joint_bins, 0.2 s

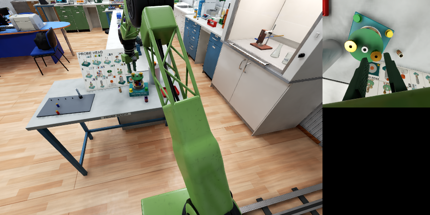R joints -11 41 81 0 59 158, 946 178 180, 0 0 -100, -55 83 0, 32. Torso joints 633. Base. Camera 20 176 679, 71 -16 -69, -22 -97 0

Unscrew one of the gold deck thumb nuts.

128 128 128 128 127 128 80 128 128 128 128
